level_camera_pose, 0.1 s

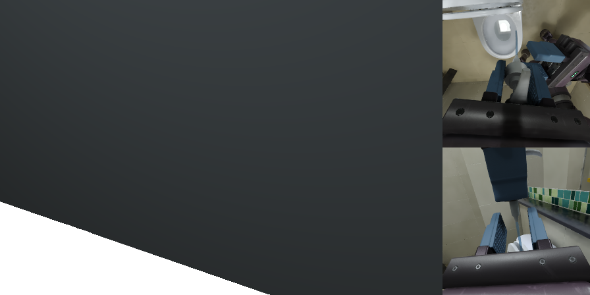R 149 778 1032, 62 -29 -72, -76 -4 -64, 34. L 168 732 1014, 0 100 1, -75 0 66, 32. Camera 911, -3 55 83, 100 5 0
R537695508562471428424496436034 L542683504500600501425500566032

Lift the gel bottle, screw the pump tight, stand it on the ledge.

R535695510563471428424496436034 L542683503501600501425500566000
